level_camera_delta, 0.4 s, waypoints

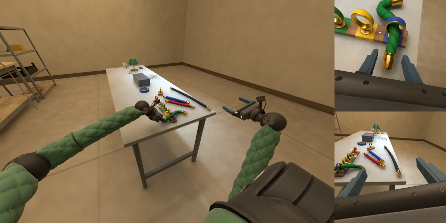R 392 330 578, -36 7 93, 88 -30 36, 110. L -28 497 651, 58 70 42, 49 11 -86, 52. Camera 543, 0 56 83, 100 0 0

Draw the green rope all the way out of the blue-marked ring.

R501500500500500500500 L509523508500500500500
